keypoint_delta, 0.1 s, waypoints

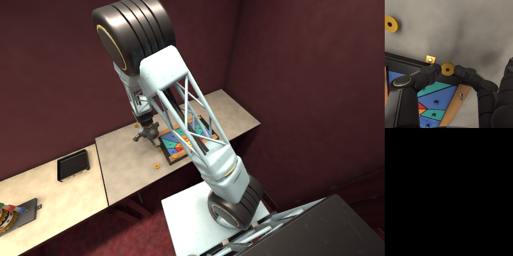R -247 793 506, -1 100 1, -71 -2 71, 24, tips 0 -27 176, 30 118 163, 0 20 177, -30 122 159. Base. Head -24 52. Camera 1705, 0 79 62, 100 0 0

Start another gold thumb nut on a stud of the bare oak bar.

R556476548497499524502500471t500518493i500488508m500473487r500487510 B500500500 E499500
